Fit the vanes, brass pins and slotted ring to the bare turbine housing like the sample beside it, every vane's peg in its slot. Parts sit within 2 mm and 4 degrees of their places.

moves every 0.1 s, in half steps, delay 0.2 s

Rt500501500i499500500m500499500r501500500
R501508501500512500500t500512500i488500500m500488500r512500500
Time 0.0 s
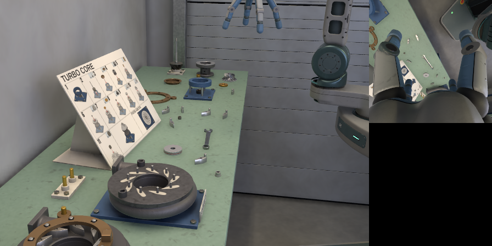C522 R558554616500600500512500401161t500407658i593500658m500593658r407500658e621512590

R503518503500532500500
R503532506500556500500t500511499i489500499m500489499r511500499
R506546509500578500500t500511499i490500499m500490499r510500499
R507556510500594500500t500512500i489500500m500489500r511500500
R508558511500600500500t500512500i488500500m500488500r512500500
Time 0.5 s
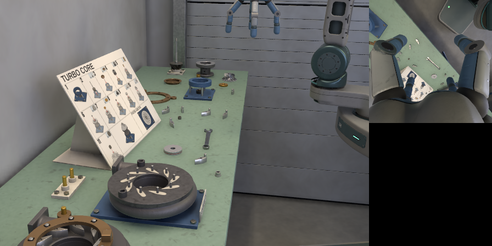C522 R559560617500600500474500403137t500423657i579500657m500579657r421500657e622512587

R508558511500602500500t500513500i488500500m500488500r512500500
R508560511500604500500t500512500i488500500m500488500r512500500
R508562511500604500500t500512500i488500500m500488500r512500500
R507560510500604500500t500512500i488500500m500488500r512500500
R508556509500600500500t500512500i488500500m500488500r512500500
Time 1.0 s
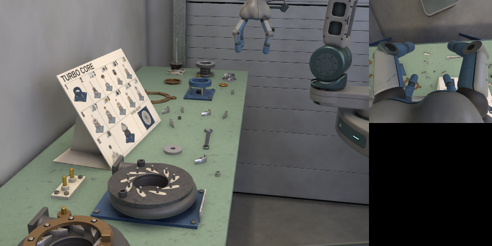C522 R561575620500600500411500455103t500441657i563500658m500563658r437500658e622512583

R508554509501596501500t500512500i488500500m500488500r512500500
R508546509501582501500t500512500i488500500m500488500r512500500
R506536506500564500500t500512500i488500500m500488500r512500500
R501522504500538500500t500512500i487500500m500488500r512500500
R500508503500516500500t500512500i487500500m500487500r513500500
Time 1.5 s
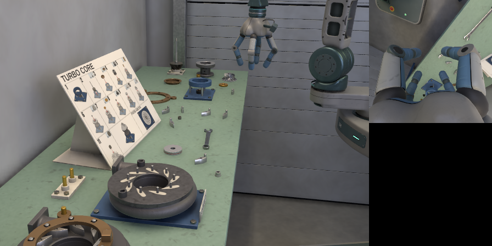C522 R563589623500600500409500541063t500462657i543500658m500543658r457500658e618512579

Rt500510500i487500500m500487500r513500500
Rt500505500i489500500m500488500r512500500
Rt500503500i494500500m500494500r506500500
Rt500502499i498500499m500498499r502500499
Rt500506498i493500497m500494497r506500497 B501500501
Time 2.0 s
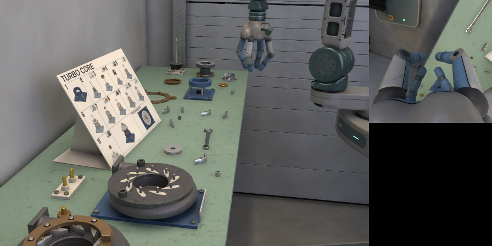C522 R563591623500600500412500547032t500475658i526500658m500526658r474500658e618512579

Rt500501500i498500500m500498500r502500500 B509500508
Rt500499501 B522500519
R494502497 B536501532
B547502543
B554503549
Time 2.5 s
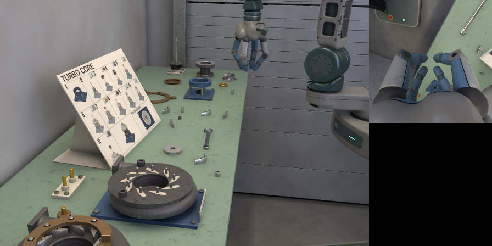C522 R555590618499600500410500544028t500477657i523500657m500524657r476500657e614512577

B558503550
B558503548
B553502545
B545502538
B534501529
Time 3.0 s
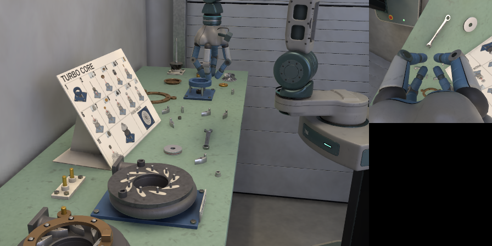C522 R516591585500600500403500525029t500476658i524500658m500524658r476500658e580512556

B521501517
R504498504 B508500504
R504498504 B503500491
B505500478
B510500465
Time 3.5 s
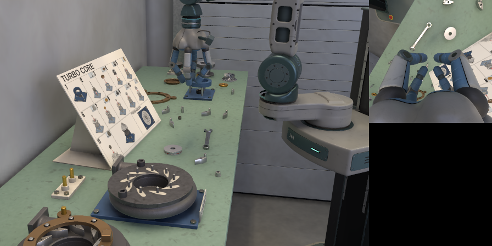C522 R506590575500600500402500519029t500476658i524500658m500524658r476500658e572512549

R499502501 B514500453
B517499442
B519499434
R499500501 B521499429
B522499426
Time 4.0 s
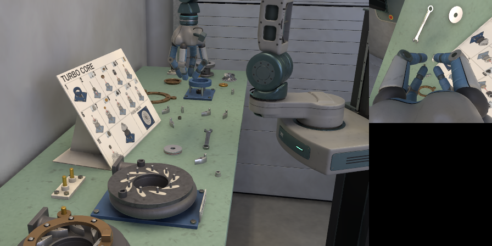C522 R503590593500600500406500535029t500476658i524500658m500524658r476500658e565512555

B522499424
B521499426
B520499431
B518499439
B515499448
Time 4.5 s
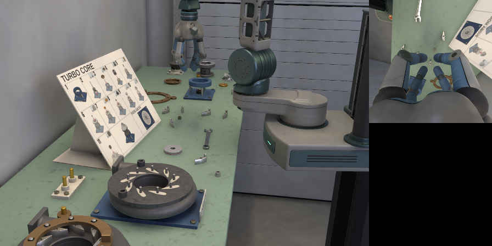C522 R504591622500600500420500559029t500476658i524500658m500524658r476500658e554512568

B511499460
B508499473
R500500497 B504500487
hold
hold
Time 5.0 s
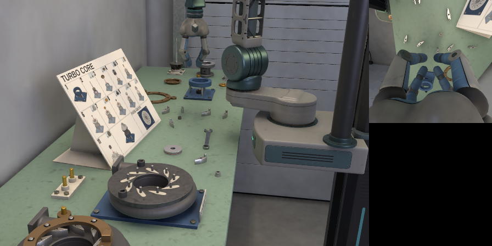C522 R509591638500600500430500572029t500476658i524500658m500524658r476500658e549512579

hold
hold
hold
R497502500t500499500i501500500m500501500r499500500
R482512504500506500500t500498500i502500500
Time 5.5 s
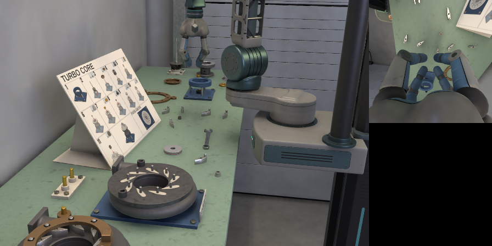C522 R509591637500600500430500571029t500476658i524500658m500524658r476500658e549512579

R462528509500516500500
R446556513501530501500i501500500m500501500r499500500
R439582515501542504500
R436600515501554504500
R432604516500560506500
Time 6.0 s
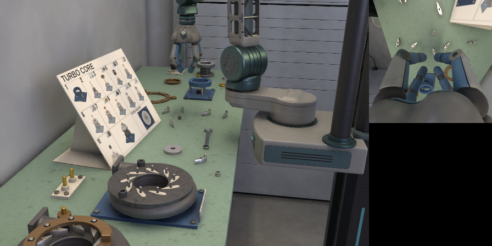C522 R500599639499600500442500581032t500474658i526500658m500525658r475500658e543512583

R432600516500556506500
R439592515501548504500
R462576509501532504500
R486558503501516504500
R499532501503508503500
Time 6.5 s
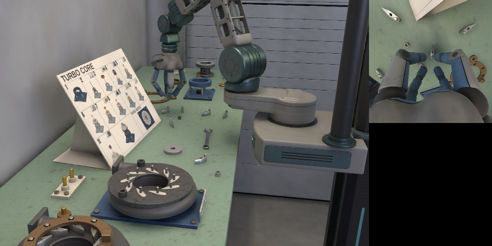C522 R484625643497600500485499599032t500474658i526500658m500525658r475500658e527519597

hold
hold
hold
hold
hold
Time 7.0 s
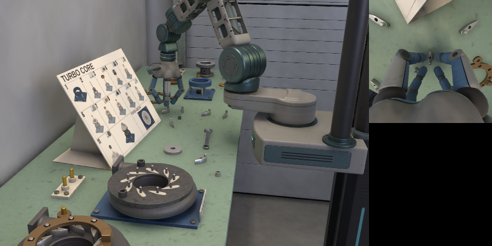C522 R483630643496600502490498599032t500474658i526500658m500525658r475500658e523521599

R500480500
R501460501499498499500
R501436501497498497500
R501434501499498496500
R500486503499498496500
R500550503499500496500
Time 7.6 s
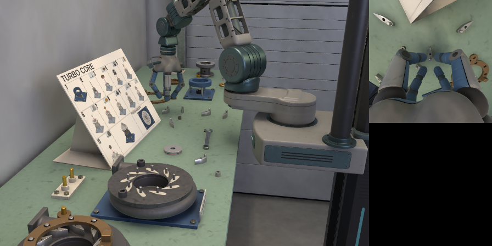C522 R483623643497600501489499599032t500474658i526500658m500525658r475500658e526519597

R499570501497500497500
R500552500499500499500
R501524499
R500508500
hold
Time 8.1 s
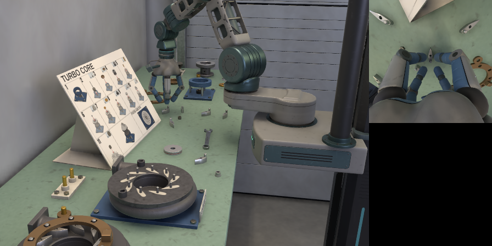C522 R483630644500600500488500599032t500474658i526500658m500525658r475500658e522522601

hold
hold
R500514500
R499526499
R499534499
R499534499
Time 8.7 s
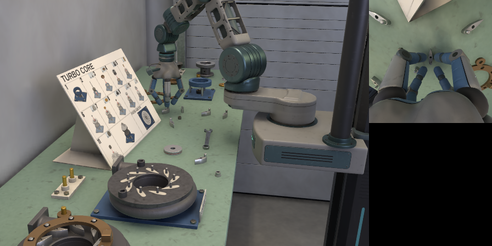C522 R483632644499600500488500599032t500474658i526500658m500525658r475500658e522522601

R500528500
R500520500
R500510500
hold
hold
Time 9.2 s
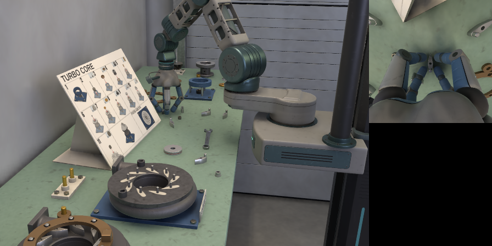C522 R483639643500600500488500599032t500474658i526500658m500525658r475500658e519525604

Rt500505500i495500500m500495500r505500500
hold
Rt500505500i495500500m500495500r505500500
Rt500505500i494500500m500495500r505500500
Rt500505500i495500500m500495500r505500500
Rt500505500i494500500m500494500r505500500
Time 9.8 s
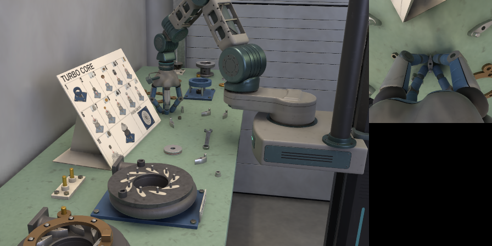C522 R483640643500600500488500599020t500481658i520500658m500520658r480500658e519525604

Rt500502499i496500498m500496498r504500498
Rt500506497i490500495m500490495r510500495
Rt500509494i485500491m500485491r515500491
Rt500510494i485500491m500485491r516500491
R500496500t500509495i486500492r515500492
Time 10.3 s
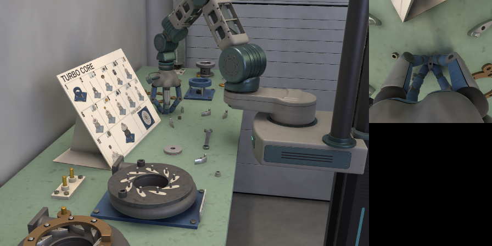C522 R483640643500600500488500599016t500483658i517500658m500517658r482500658e519525604

R501474501
R501446496500496500500m500486493
R499418476500480500500
R495406449500464500500
R491418414500450500500
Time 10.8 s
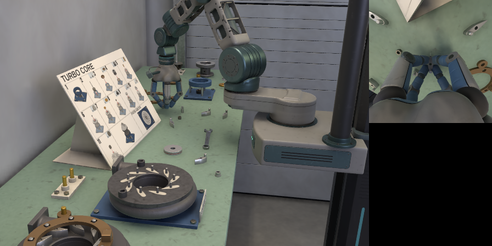C522 R483632643499600500486500599015t500484657i516500657m500517657r483500657e521523602

R490442384499442499500
R489468368500434497500
R488484364501428499500
R488494364499424499500
R488498364499420499500
